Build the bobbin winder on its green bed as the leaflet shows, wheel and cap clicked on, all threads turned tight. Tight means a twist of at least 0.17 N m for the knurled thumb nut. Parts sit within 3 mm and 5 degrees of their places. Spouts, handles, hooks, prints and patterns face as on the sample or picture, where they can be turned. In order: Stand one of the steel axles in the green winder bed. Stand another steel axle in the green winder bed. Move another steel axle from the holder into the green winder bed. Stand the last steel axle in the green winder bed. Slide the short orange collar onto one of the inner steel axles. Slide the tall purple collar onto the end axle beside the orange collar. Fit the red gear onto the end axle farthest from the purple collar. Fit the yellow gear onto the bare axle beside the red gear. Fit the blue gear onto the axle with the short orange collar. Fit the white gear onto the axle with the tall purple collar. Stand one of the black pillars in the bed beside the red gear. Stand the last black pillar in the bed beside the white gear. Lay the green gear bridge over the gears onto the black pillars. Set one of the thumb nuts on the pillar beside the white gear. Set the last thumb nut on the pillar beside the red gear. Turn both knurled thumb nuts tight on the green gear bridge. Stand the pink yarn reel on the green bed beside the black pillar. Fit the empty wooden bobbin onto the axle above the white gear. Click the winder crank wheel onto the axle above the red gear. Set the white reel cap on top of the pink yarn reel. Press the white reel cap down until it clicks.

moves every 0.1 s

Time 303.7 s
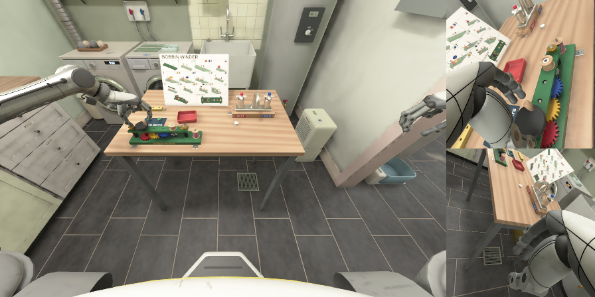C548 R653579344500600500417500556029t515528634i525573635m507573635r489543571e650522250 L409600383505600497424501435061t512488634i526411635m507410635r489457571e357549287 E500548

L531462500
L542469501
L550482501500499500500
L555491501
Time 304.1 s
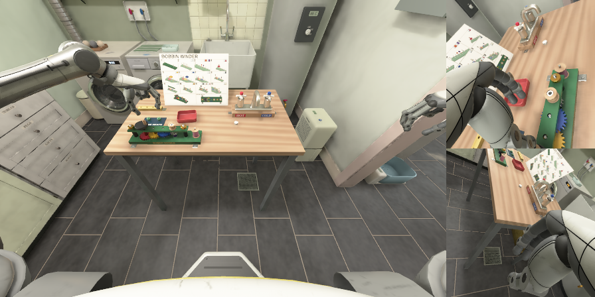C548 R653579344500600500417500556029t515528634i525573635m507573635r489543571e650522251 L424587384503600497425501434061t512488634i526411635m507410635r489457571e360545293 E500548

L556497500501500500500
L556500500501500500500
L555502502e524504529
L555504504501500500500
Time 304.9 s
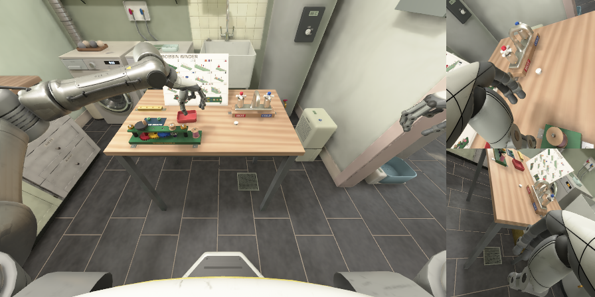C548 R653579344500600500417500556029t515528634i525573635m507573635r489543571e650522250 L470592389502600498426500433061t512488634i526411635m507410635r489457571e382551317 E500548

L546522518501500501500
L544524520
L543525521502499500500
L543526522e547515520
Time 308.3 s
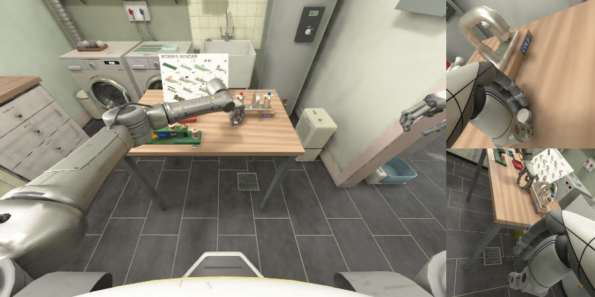C548 R652579344500600500417500556029t515528634i525573635m507573635r489543571e650522250 L516626411500600500426501433027t515471634i525428636m507428635r489456572e431571334 E500548

Lt501496501i500506500m500505500
Lt500497501i500506500m500505500
Lt501497500i500506500m500505500
Li500506500m500505500
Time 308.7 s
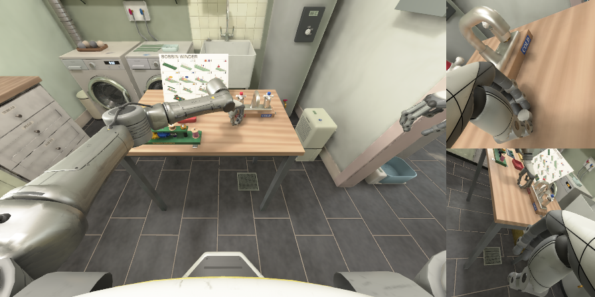C548 R652579344500600500417500556029t515528634i525573635m507573635r489543571e650522250 L516626411500600500426500433017t516467635i526435636m507434636r489456572e431571335 E500548

Lt500496499i500502499m500501499
Lt501491498i499503498m500502498r500500498
Lt502486496i499504497m500504497r500500497
L499499498t502486496i499505498r500500497
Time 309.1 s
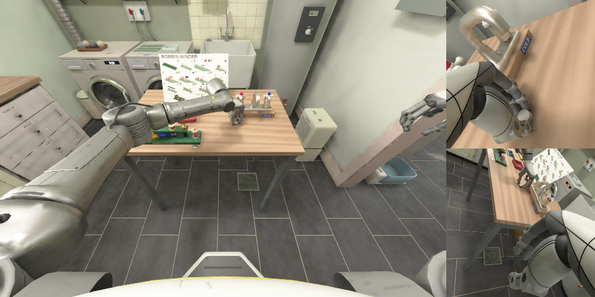C548 R652579344500600500417500556029t515528634i525573635m507573635r489543571e650522250 L515626411500600500426500433015t516467634i526436635m507434635r489456570e431571335 E500548

L499492498t501487496r500500497
L498483498500499500500t501488497i499506498m499505498r500500497
L494470496500498500500t501489497m499506498r500500497e494483503
L489461492500497500500t501489497r500500497e485477502
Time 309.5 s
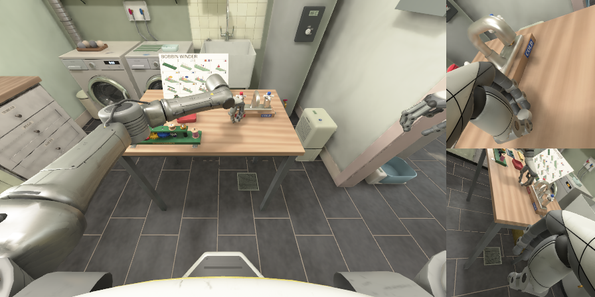C548 R652579344500600500417500556029t515528634i525573635m507573635r489543571e649521250 L515620411500600500427500432014t516465634i526436635m506434635r489456566e429567335 E500548

L479459488500497500500
L470465483500497500500t501489497r500499497
L461476478500497500500t501489497r500499497
L455485474499497500500t501489497
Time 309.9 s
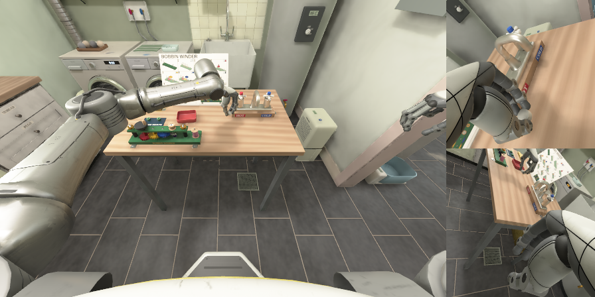C548 R652579344500600500417500556029t515528634i525573635m507573635r489543571e650521250 L504605404500600501430501428014t516465634i526436635m506435635r489455562e414560333 E500548

L452493473499497500500t501489497r500499498
L452497473499497500500t501489497
L451501472499497500500t501489497r500498499
L451502472499497500500t500489497e454497474
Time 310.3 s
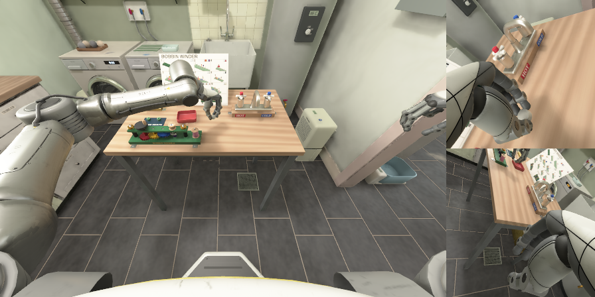C548 R653579344500600500417500556029t515528634i525573635m507573635r489543571e650522250 L485604393500600501434501425014t516466634i526436635m506435635r489454560e394560324 E500548

L454502473499497500500t500489497
L458503476499498500500t500489497
L469505482t500489497
L480506488t500489497
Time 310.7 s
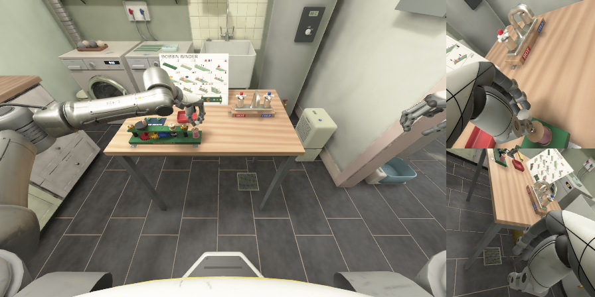C548 R653579344500600500417500556029t515528634i525573635m507573635r489543571e650522250 L468605384501600501436501423014t516466634i526436635m506435635r489453560e378559313 E500548

L491505494t500489497
Lt500489497
L498500499t500489497
Lt500489497
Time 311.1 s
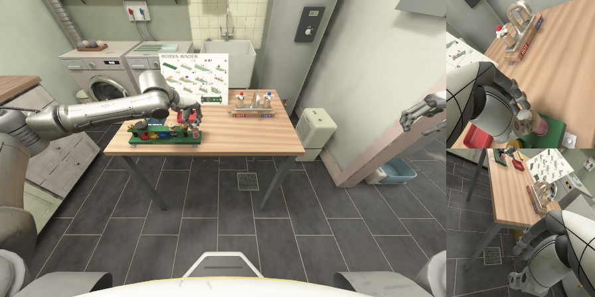C548 R653579344500600500417500556029t515528634i525573635m507573635r489543571e650522250 L466607382500600501436501423014t516466634i526436635m506435635r489453560e376559312 E500548

Lt500489497
L499499499500499500500t500489497
L500500499500500501500t500489497
L501502499501500503500t500489497
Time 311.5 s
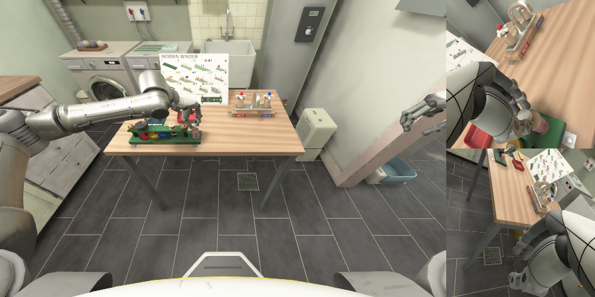C548 R653579344500600500417500556029t515528634i525573635m507573635r489543571e650522250 L466607383500600500436500423014t516466634i526436635m506435635r489453560e377559312 E500548

L500504499501500504500t500489497
L500504499t500489497
L499504499t500489497
L499504498t500489497
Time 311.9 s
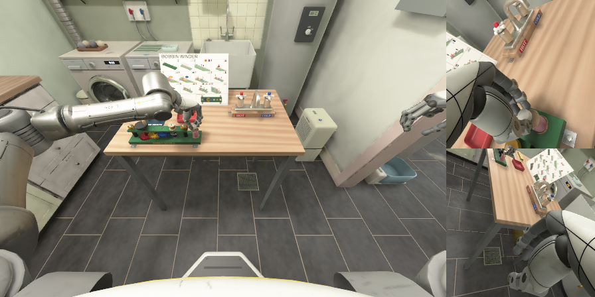C548 R653579344500600500417500556029t515528634i525573635m507573635r489543571e650522250 L466608383496600501436498423014t516466634i526436635m506435635r489453560e378560313 E500548

L499503498t500489497
L499501499t500489497
Lt500489497
Lt500489497
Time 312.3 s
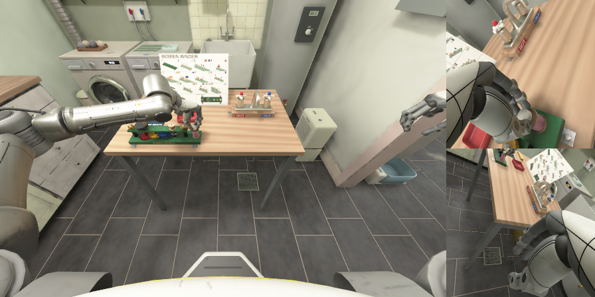C548 R653579344500600500417500556029t515528634i525573635m507573635r489543571e650522250 L466610382496600501436498423014t516466634i526436635m506435635r489453560e378561313 E500548

Lt500489497
L499500499t500489497
L499501499t499489497
L500503499500500501500t499489497
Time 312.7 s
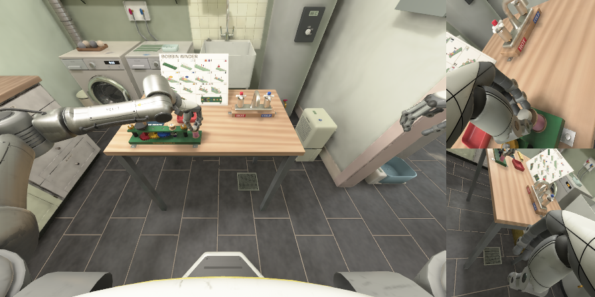C548 R653579344500600500417500556029t515528634i525573635m507573635r489543571e650522250 L466610383496600501436498423014t516466634i526436635m506435635r489453560e378561313 E500548

Lt499489497
L499501499t499489497
Lt499489497
Lt499489497
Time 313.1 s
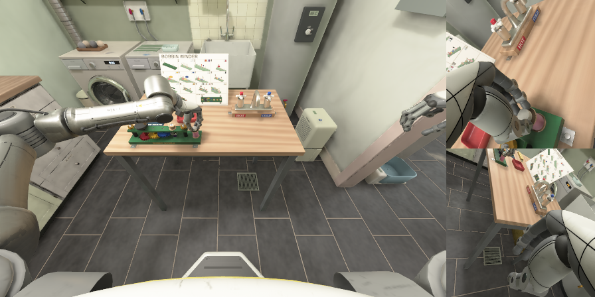C548 R653579344500600500417500556029t515528634i525573635m507573635r489543571e650522250 L466611382495600501436498423014t516466634i526436635m506435635r489453560e378561313 E500548

Lt499489497
Lt499489497
Lt500494498i499503499m500503499
Lt500499500i500500501m500501500
Lt500501500i500499500m500499500
hold
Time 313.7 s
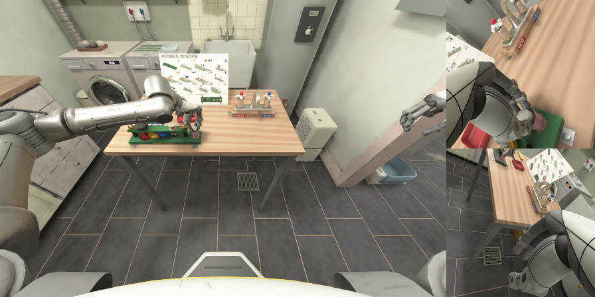C548 R653579344500600500417500556029t515528634i525573635m507573635r489543571e650522250 L466611383495600501436498423017t516467634i526434636m506434635r489453560e378561313 E500548

L499500499t500501500i500499500m500499500
Lt500501500i500499500m500499500
L499498499t499504500i500495500m500495500
L499494499i500496500
L498489499500500499500t500502500i500496500m500497500r500501502
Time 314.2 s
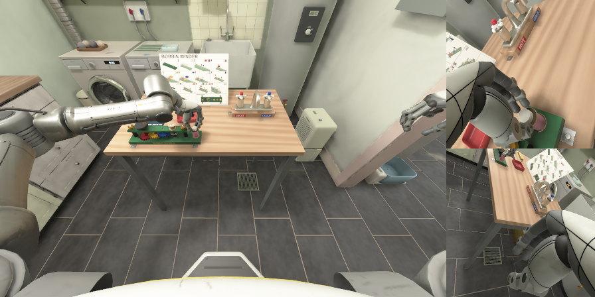C548 R653579344500600500417500556029t515528634i525573635m507573635r489543571e650522250 L466609382495600501436498423025t515471634i526430636m506429635r489453560e378561313 E500548

L497487498r500502505
L493489496500500498500r500501506
L487494494499500497500r500501506
L485500494499500497500r500501505
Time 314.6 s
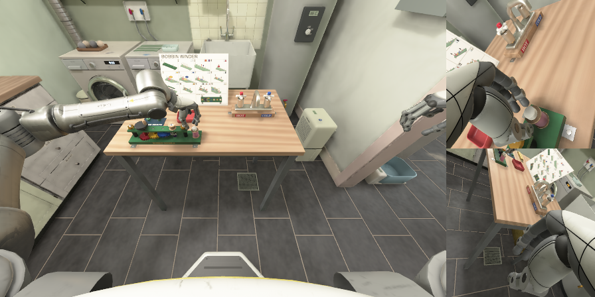C548 R653579344500600500417500556029t515528634i525573635m507573635r489543571e650522250 L463606381498600500436499423026t515471634i526429635m506429635r489455567e375558310 E500548

L489503495r500502504
L494505498500500499500r500501503
L498507499
L499508499
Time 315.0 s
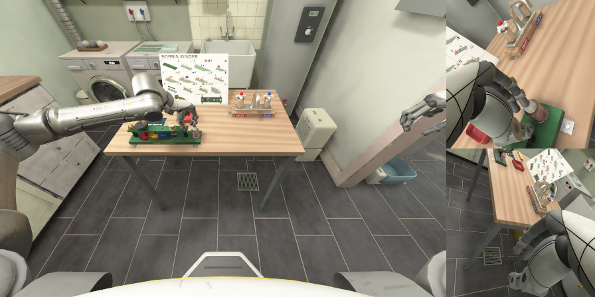C548 R653579344500600500417500556029t515528634i525573635m507573635r489543571e650522251 L461608381500600501436501423025t515471634i526430635m506429635r489456571e373559308 E500548

L499511498i499498500
L498513498
L498515498
L497516499i500497502
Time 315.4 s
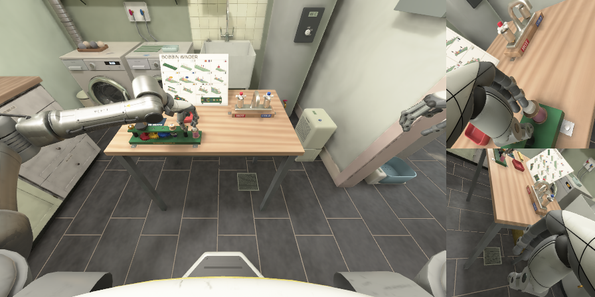C548 R653579345500600500417500556029t515528634i525573635m507573635r489543571e650522251 L461609381501600502436502423025t515471634i525431633m506429635r489456571e372561309 E500548

L497516498
L497513498i501495503
L496508498i501494503
L497503498
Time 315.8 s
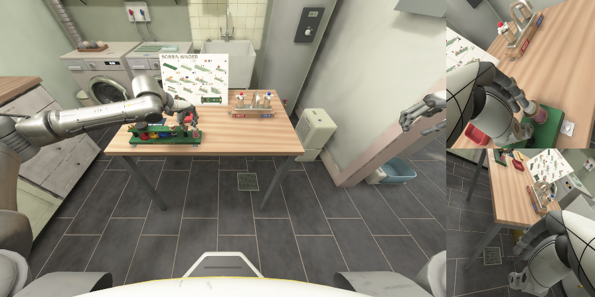C548 R653579345500600500417500556029t515528634i525573635m507573635r489543571e650522251 L461608381502600502436502423025t515471634i525430635m506429635r489456571e372561308 E500548

L497498498i501494503
L498495498i501494502
L499491499
L500491499i500499500e502491503
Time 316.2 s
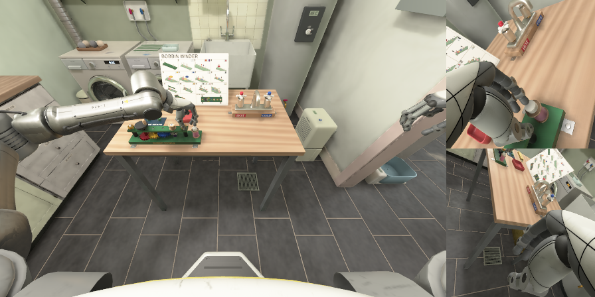C548 R653579344500600500417500556029t515528634i525573635m507573635r489543571e650522250 L461606380500600500436500423028t515471634i526424637m506429635r489456571e373559308 E500548

Li499503499
L499498498i499504499
hold
Li500501499
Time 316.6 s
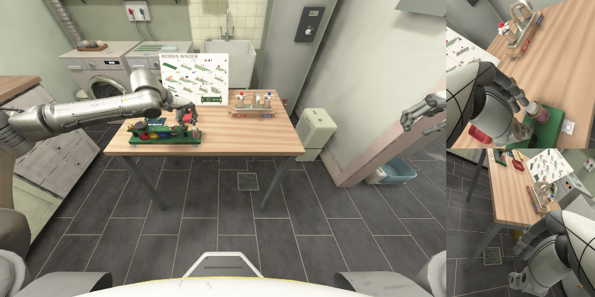C548 R653579344500600500417500556029t515528634i525573635m507573635r489543571e650522250 L461605380500600500436500423026t515471634i525428636m506429635r489456571e373557308 E500548

L498496499t500503500i500498499m500497500
L495490499t499506500i500494500m500493500
L490481497t499509500i500491500m500490500
L482472495t498510500i500489500m500489500
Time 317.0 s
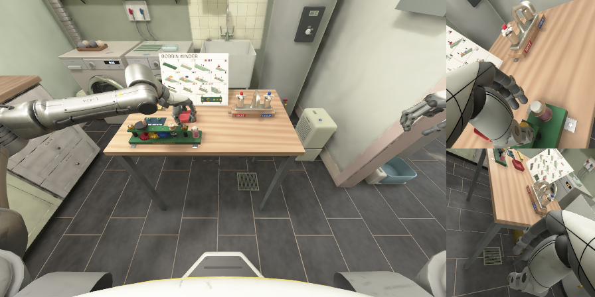C548 R653579344500600500417500556029t515528634i525573635m507573635r489543571e650522250 L458600380500600500436500423041t514478634i525421636m506420635r489456571e371554307 E500548

L476465494t498511500i500489500m500489500
L471460494
L470460494
L471462494
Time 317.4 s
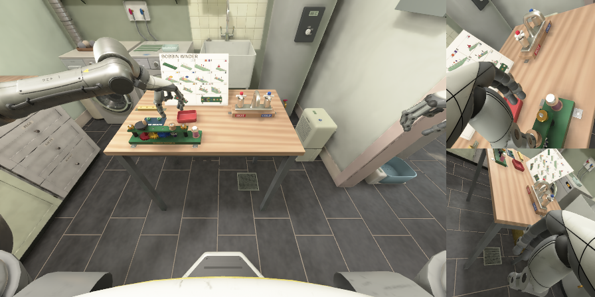C548 R653579344500600500417500556029t515528634i525573635m507573635r489543571e650522250 L447584378500600501436500423059t512487634i525412636m506411635r489456571e365545300 E500548

L477470495
L484478496
L490488497
hold
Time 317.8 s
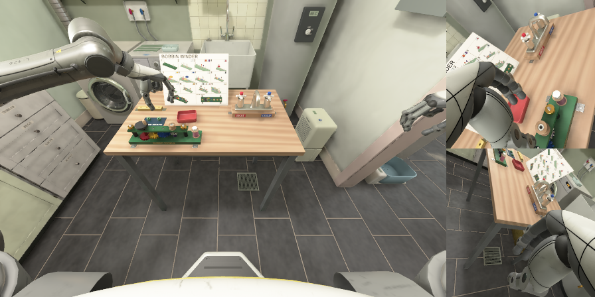C548 R653579344500600500417500556029t515528634i525573635m507573635r489543571e650522251 L441576376500600500436500423059t512487634i525412636m506411635r489456571e363539295 E500548

L498499499
hold
hold
hold
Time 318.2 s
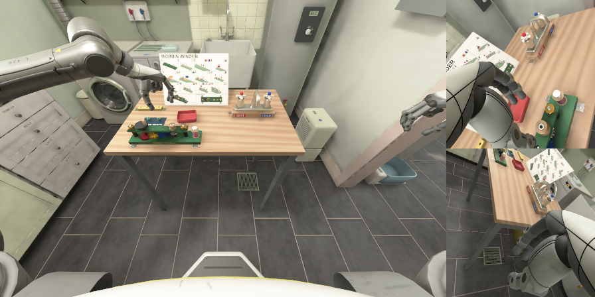C548 R653579344500600500417500556029t515528634i525573635m507573635r489543571e650522250 L441576376500600500436500423059t512487634i525412636m506411635r489456571e363539295 E500548

L499499499
hold
hold
hold
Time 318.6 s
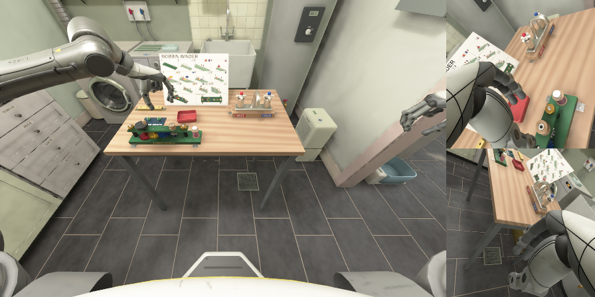C548 R653579344500600500417500556029t515528634i525573635m507573635r489543571e650522250 L441576376500600500436500423059t512487634i525412636m506411635r489456571e363539295 E500548

done
